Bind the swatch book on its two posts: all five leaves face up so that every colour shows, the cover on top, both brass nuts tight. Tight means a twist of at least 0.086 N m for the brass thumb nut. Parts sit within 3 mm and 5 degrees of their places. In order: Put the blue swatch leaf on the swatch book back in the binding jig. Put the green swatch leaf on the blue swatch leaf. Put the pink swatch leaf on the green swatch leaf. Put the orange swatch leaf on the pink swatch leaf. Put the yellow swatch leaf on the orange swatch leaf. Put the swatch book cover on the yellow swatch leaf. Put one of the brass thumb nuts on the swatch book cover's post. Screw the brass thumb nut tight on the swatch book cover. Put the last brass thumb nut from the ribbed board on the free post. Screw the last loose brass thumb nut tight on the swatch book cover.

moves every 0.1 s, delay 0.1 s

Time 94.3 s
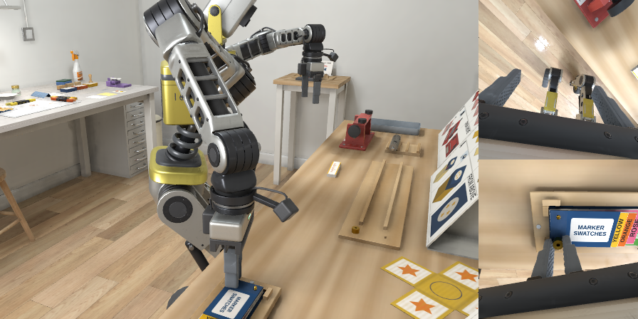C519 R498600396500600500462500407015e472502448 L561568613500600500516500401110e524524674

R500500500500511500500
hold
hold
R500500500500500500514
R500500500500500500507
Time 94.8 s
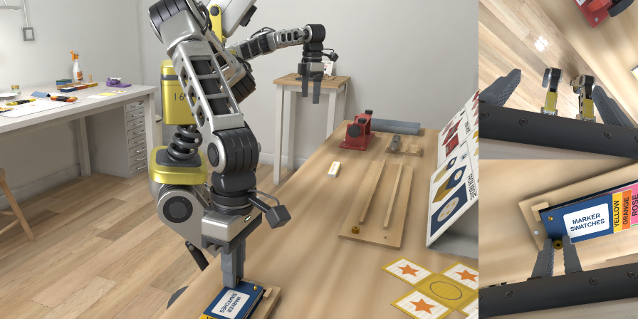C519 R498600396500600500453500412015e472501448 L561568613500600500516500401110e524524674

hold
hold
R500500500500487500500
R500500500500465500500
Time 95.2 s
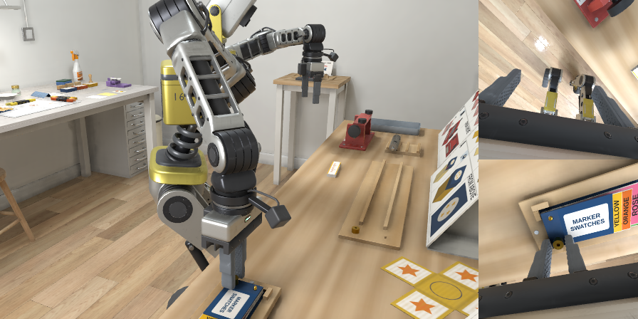C519 R498600396500600500455500411022e472502448 L561568613500600500516500401110e524524674

R500500500500451500500e484511501
R500500500500447500500
R500500500500446500500
R500500500500445500500e485513500
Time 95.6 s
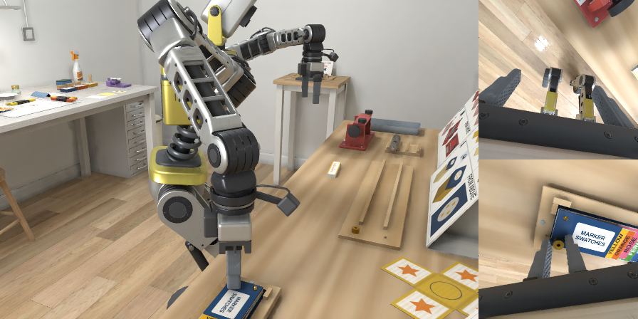C519 R498600396500600500526500403022e465506448 L561568613500600500516500401110e524524674

R500500500500445500500
R500500500499446500500
R500500500499446500500e489512501
R500500500500445500500
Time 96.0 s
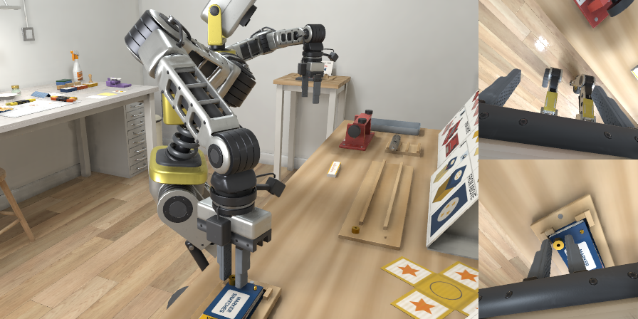C519 R498600396500600500589500454022e460512448 L561568613500600500516500401110e525524674

R500500499500445500500
R500500500500446500500e492511501
R500500500500446500500
R500500500500445500500e493513500
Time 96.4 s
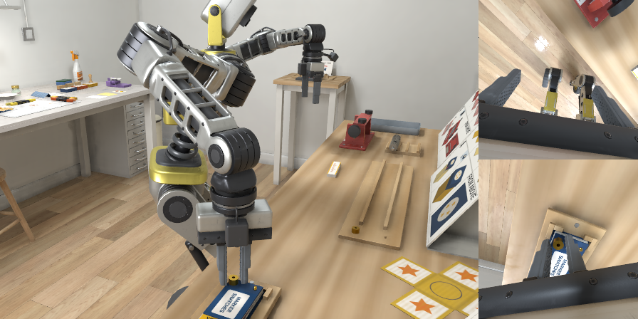C519 R498600396500600500594500535022e456517448 L561569613500600500516500401110e524524674

R500500500500445500500
R500500500500446500500
R500500500500446500500
R500500500500445500500e495509501
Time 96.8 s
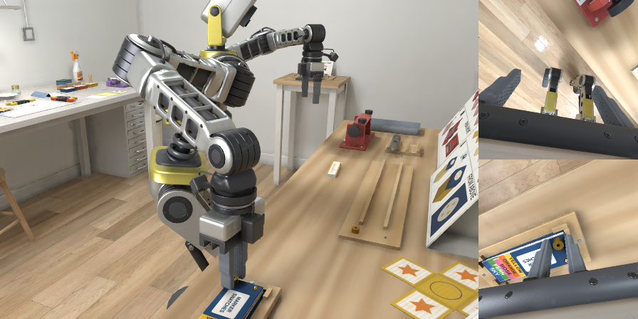C519 R498600396500600500538500593022e454521448 L561568613500600500516500401110e524524674

R500500500500445500500
R500500500500446500500e495510501
R500500500500446500500
R500500500500446500500
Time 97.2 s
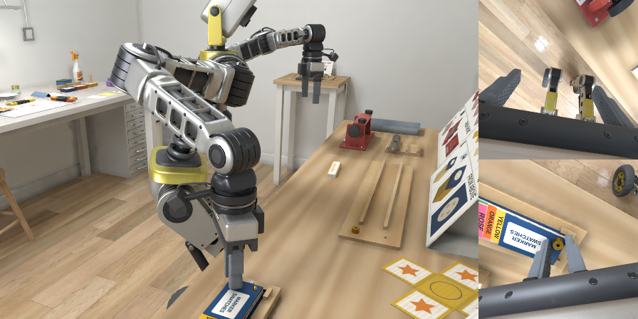C519 R498600396500600500457500590022e452525449 L561568613500600500516500401110e525524674

R500500500500445500500
R501500500500445500500e497510500
R500501500500446500500
R500501500500446500500
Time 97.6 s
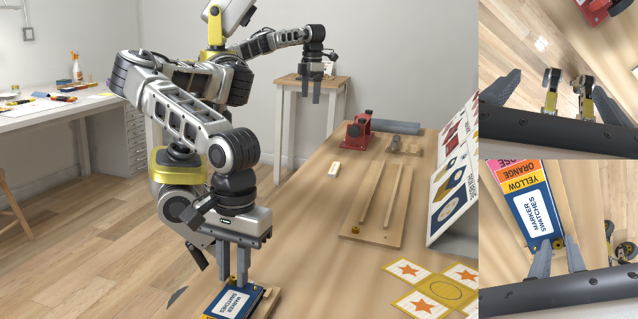C519 R498600396500600500404500529022e451528449 L561568613500600500516500401110e525524674

R500500500500453500500
R500500500500466500500
R500500500500480500485
hold
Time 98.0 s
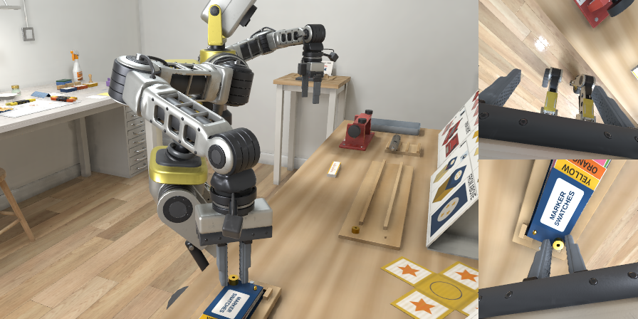C519 R498600396500600500405500469022e451529449 L561568613500600500516500401110e524524674

hold
hold
R500500500500513500500e500501500
R500500500500535500500
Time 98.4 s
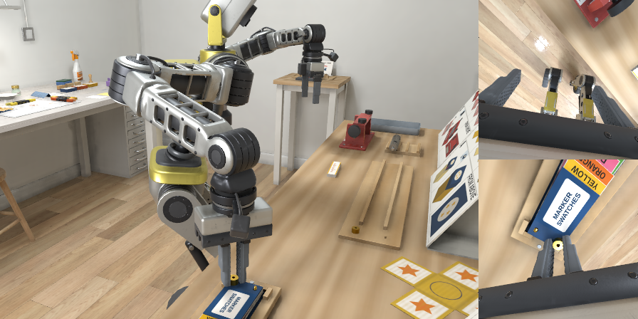C519 R498600396500600500405500468015e451529449 L561568613500600500516500401110e524524674

R500500500500551500500e501496500
R500500500500555500500
R500500500500556500500e502496499
R500500500500556500500
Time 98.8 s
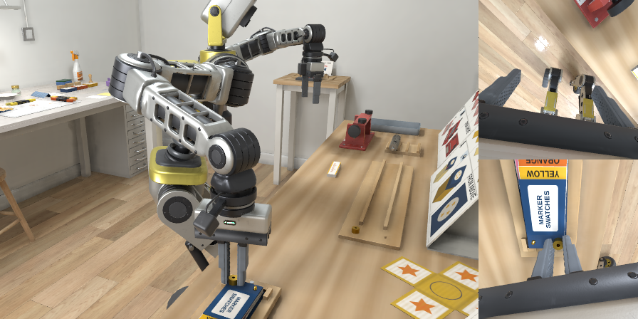C519 R498600396500600500409500541015e452527449 L561568613500600500516500401110e524524674

R500500500500556500500
R500500501500556500500e502493500
R500500500500557500500
R500500500500556500500
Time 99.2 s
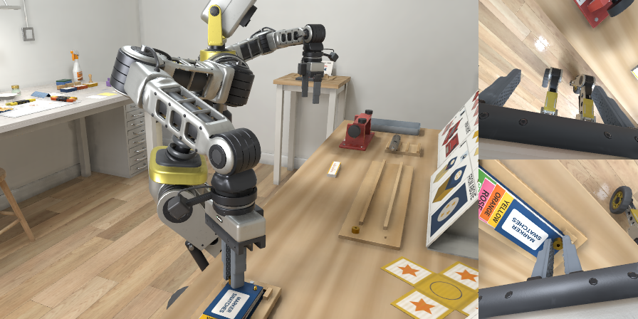C519 R498600396500600500471500596015e453523449 L561568613500600500516500401110e525524674

R500500500500556500500e503493500
R500500500500556500500
R500500500500556500500
R500500500500556500500
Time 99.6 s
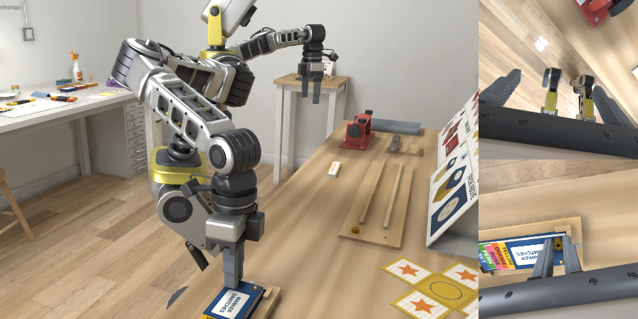C519 R498600396500600500553500585015e455519448 L561568613500600500516500401110e524524674

R500500500500557500500e504492500
R500500500500557500500
R500500500500556500500
R500500500500556500500
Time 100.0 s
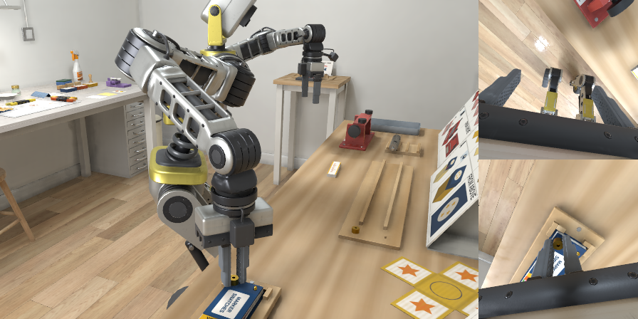C519 R498600396500600500599500515015e458515448 L561568613500600500516500401110e524524674

R500500500500556500500e508489500
R500500500500556500500
R500500500500556500500
R500500500500556500500e510488500
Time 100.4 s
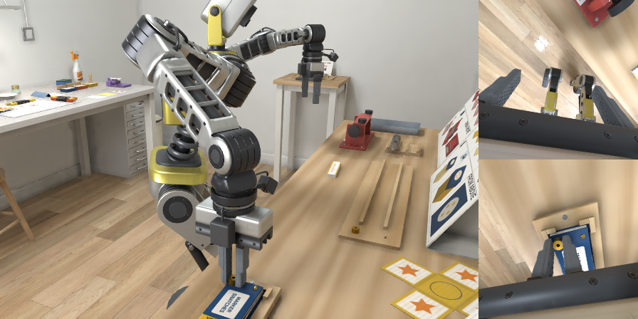C519 R498600396500600500577500436015e462509448 L561568613500600500516500401110e524524674

R500500500500556500500
R500500501500556500500
R500500501500556500500e514488500
R500500500500556500500
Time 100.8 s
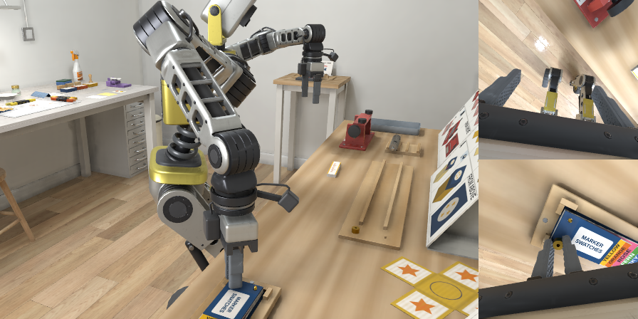C519 R498600396500600500502500400015e468504448 L561568613500600500516500401110e525524674

R500500500500543500500
R500500500500521500500
hold
hold
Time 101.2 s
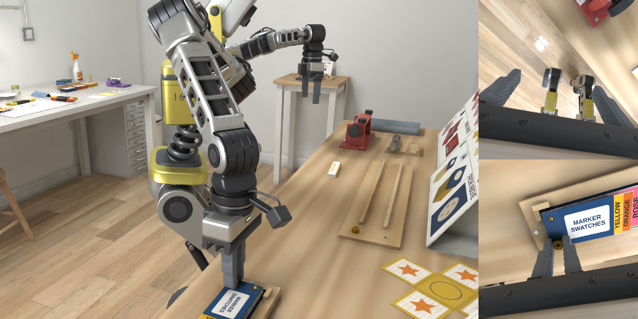C519 R498600396500600500453500412015e472502448 L561568613500600500516500401110e524524674

R500500500500499500515
R500500500500499500507
R500499500500496500500
R500499500500477500500e491506500
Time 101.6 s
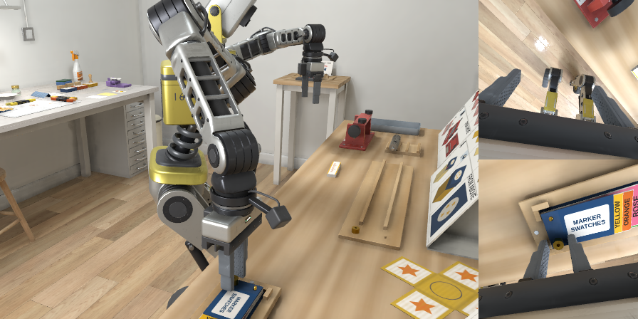C519 R498600396500600500455500411022e472502448 L561568613500600500516500401110e524524674

R500500500500456500500
R500500500500447500500
R500500500500445500500e484513501
R500500500499445500500
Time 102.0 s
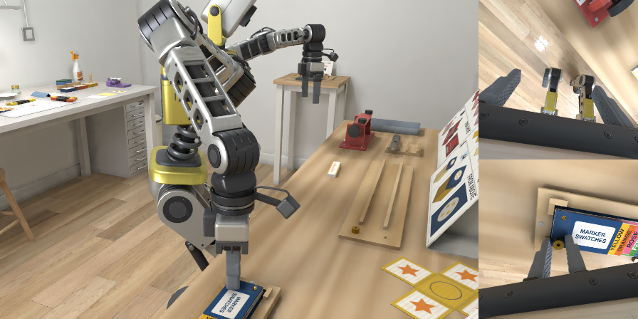C519 R498600396500600500518500402022e465507448 L561568613500600500516500401110e524524674

R500500500499445500500
R500500500500445500500e488513500
R500500500500445500500
R500500500500445500500
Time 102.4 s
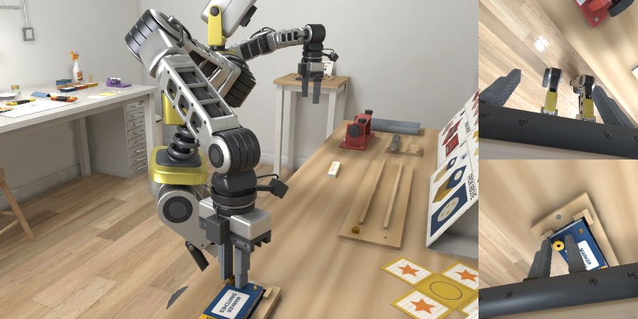C519 R498600396500600500585500447022e460512448 L561568613500600500516500401110e524524674

R500500500500445500500e491513500
R500500500500445500500
R500500500500445500500
R500500500500445500500e493512501
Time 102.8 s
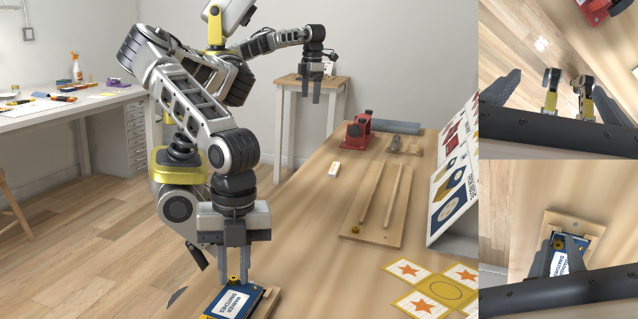C519 R498600396500600500596500528022e456517448 L561568613500600500516500401110e524524674

R500500500499445500500
R500500500500445500500
R500500500500445500500e495510500
R500501500500445500500
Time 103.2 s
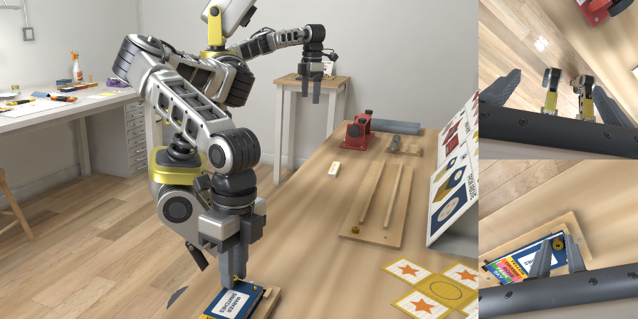C519 R498600396500600500544500590022e454522448 L561568613500600500516500401110e524524674

R500500500500445500500
R500500500500445500500e496509501
R500500500500445500500
R500500500500445500500
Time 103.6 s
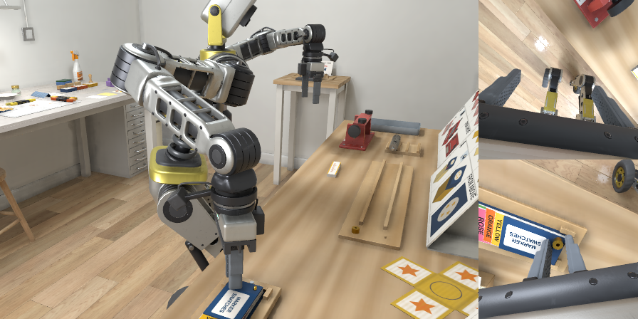C519 R498600396500600500462500593022e452525449 L561569613500600500516500401110e524524674

R500500500500447500500e497506501
R500500500500459500500
R500500500500474500485
R500500500500487500500
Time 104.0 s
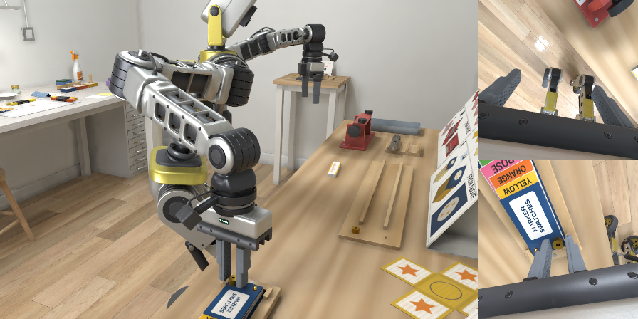C519 R498600396500600500412500548022e451527449 L561568613500600500516500401110e524524674

hold
hold
R500500500500504500500
R500500500500523500500e500500500
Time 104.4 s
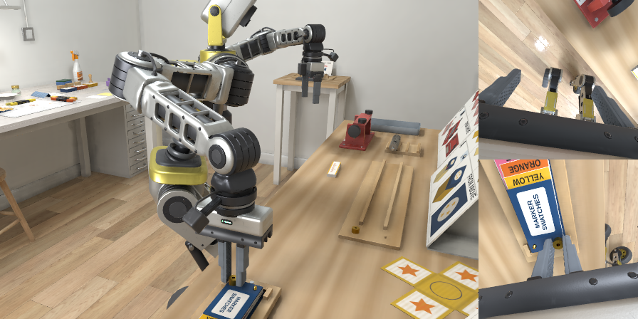C519 R498600396500600500409500542015e451527449 L561568613500600500516500401110e524524674

R500500500500544500500
R500500500500553500500
R500500500500554500500e503494499
R500500500500554500500
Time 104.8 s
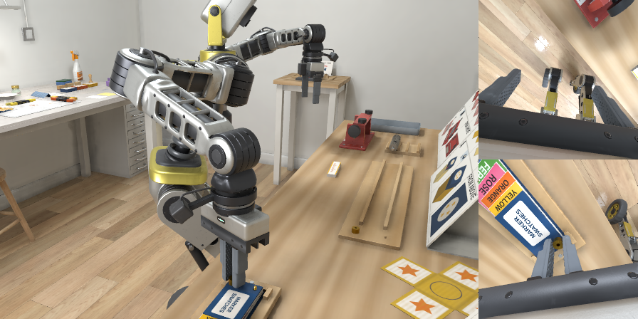C519 R498600396500600500453500588015e452525449 L561568613500600500516500401110e524524674

R500500500500554500500
R500500500500554500500e503492500
R500500500500554500500
R500500500500554500500
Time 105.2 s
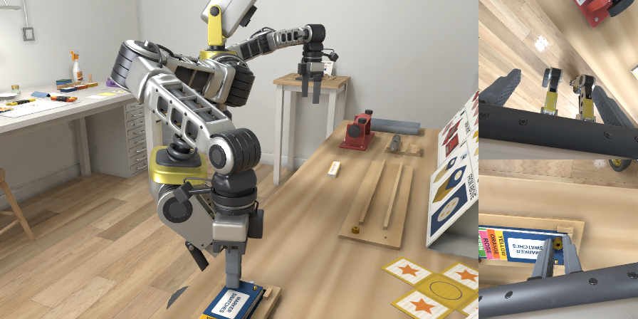C519 R498600396500600500532500595015e454521448 L561568613500600500516500401110e525524674

R500500500500555500500e504494499
R500500501500555500500
R500500501500554500500
R500500501500554500500
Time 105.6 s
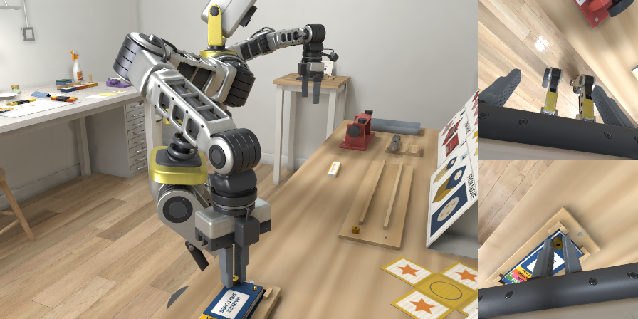C519 R498600396500600500591500540015e456517448 L561568612500600500516500401110e525524674

R500500501500554500500e507490499
R500500501501554500500
R500500500501555500500
R500500499500555500500e510489499
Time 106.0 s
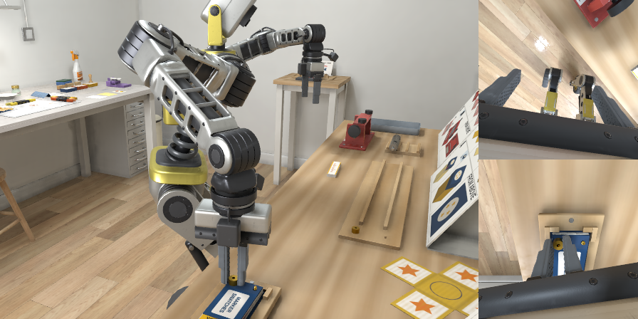C519 R498600396500600500592500461015e460512448 L561568613500600500516500401110e524524674

R500500500500554500500
R500500500500554500500
R499500500500551500500e511489500
R499500500500532500500
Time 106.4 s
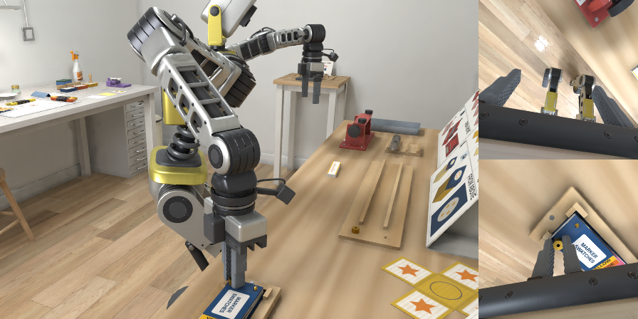C519 R498600396500600500535500406015e465507448 L561568613500600500516500401110e524524674

R500500501500512500500
hold
hold
R500500500501519500500
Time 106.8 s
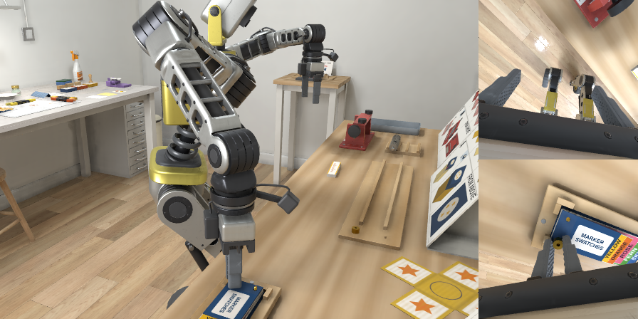C519 R498600396500600499516499401015e465506448 L561568613500600500516500401110e524524674

R500500500501535500500e509494499
R500500500500526500500
R500500500500509500500
hold
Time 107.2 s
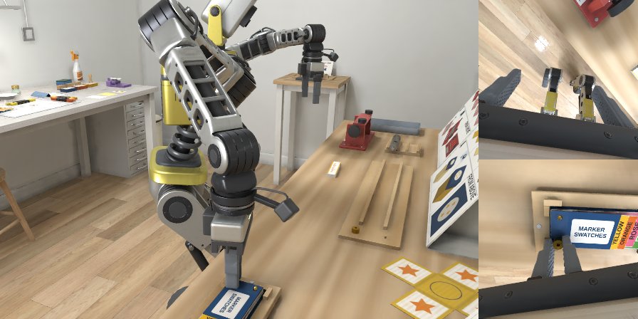C519 R498600396500600500481500402014e468504448 L561568613500600500516500401110e524524674

hold
R500500500500513500500
R500500500500525500500
R500500501500519500500
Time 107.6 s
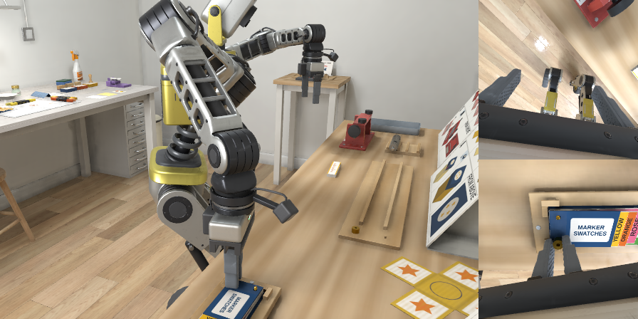C519 R498600396500600500469500405014e470503448 L561568613500600500516500401110e525524674

hold
hold
R500500500500500500514
hold
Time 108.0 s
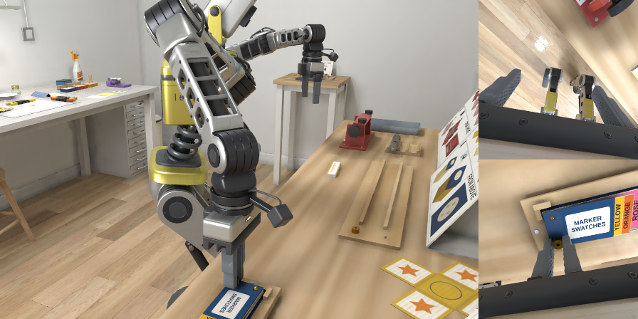C519 R498600396500600500458500409015e470502448 L561568613500600500516500401110e525524674

hold
hold
R500499500
R500491500500495500500
R501483501500488500500e492496505
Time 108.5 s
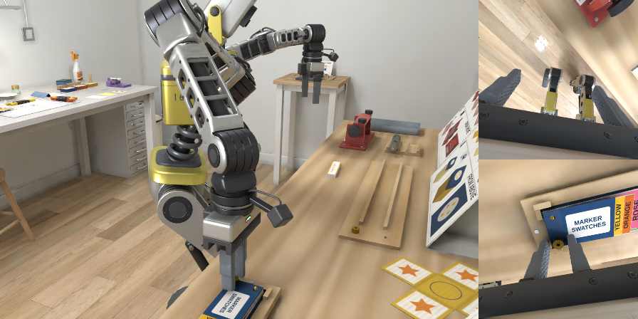C519 R498600396500600500459500409029e470502448 L561568613500600500516500401110e524524674

R505482504500476500500e490497506
R510485507500466500500e490499505
R513489510500462501500e492501504
R514492512500462500500
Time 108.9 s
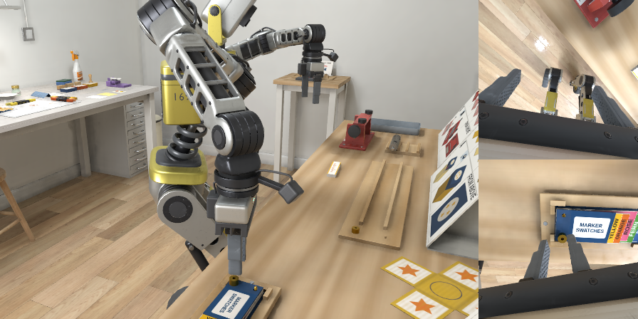C519 R501593399500600500499500400029e466501451 L561568613500600500516500401110e525524674

R515495513500462500500
R516496512500461500500
R516497512500461500500
R516498513500462500500e495507498
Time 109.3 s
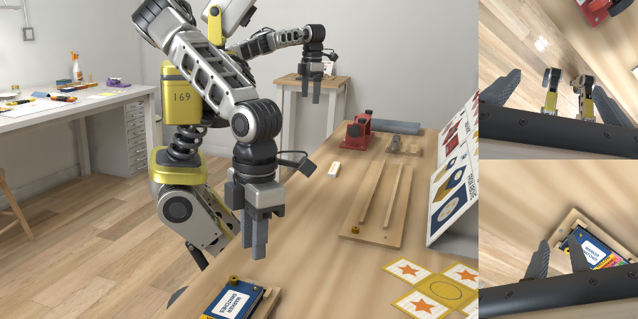C519 R507590404500600500555500416029e464502451 L561568613500600500516500401110e524524674

R516499513500462500500e495509497
R517499513500461500500e497508497
R517500513500461500500
R516500513501462500500
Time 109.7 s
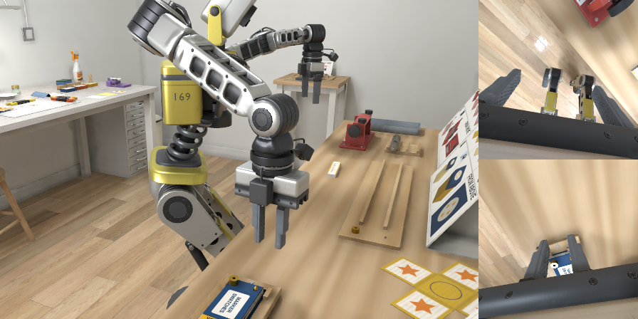C519 R515590410500600500592500461029e462505450 L561569613500600500516500401110e525524674

R516500513500462500500
R516500513500461500500
R517500513500461500500e501510494
R516500513500462500500
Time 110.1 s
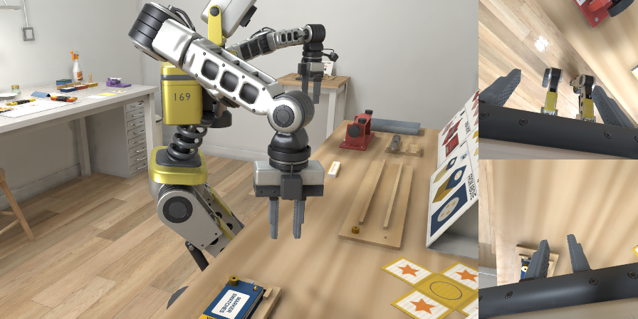C519 R522590416500600500598500519029e463508448 L561568613500600500516500401110e524524674

R516500513500462500500
R516500513500462500500
R516500513500462500500
R516500513500461500500e506510493
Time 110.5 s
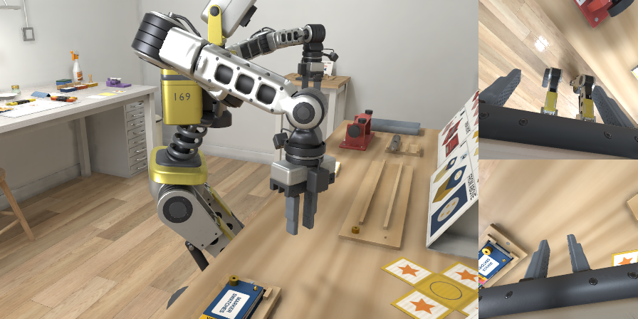C519 R529590421500600500571500570029e466511445 L561568613500600500516500401110e525524674

R517500513500461500500e507512492
R517500513501462500500
R516500513500462500500
R516500513500461500500
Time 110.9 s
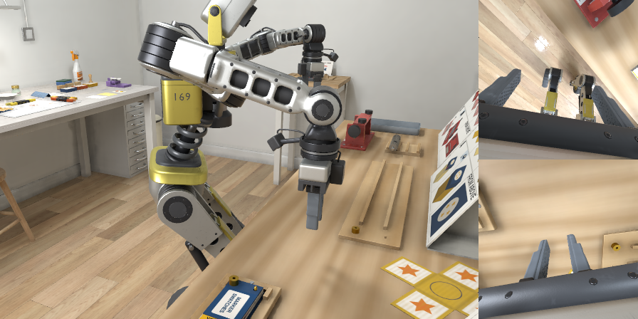C519 R536590427500600500520500598029e469515442 L561568613500600500516500401110e524524674

R516500513500461500500
R516500512500462500500
R516501513500462500500e511511493
R516501513500461500500
